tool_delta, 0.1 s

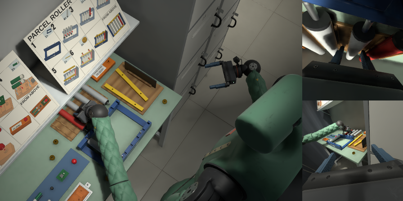R 370 1545 862, -97 19 -14, -14 2 99, 110. L -280 1710 736, -55 74 38, -57 0 -82, 50. Base. Camera 1742, 5 90 42, 100 -5 0

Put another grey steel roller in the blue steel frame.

R500500500 L499500500500500500500 B500500500
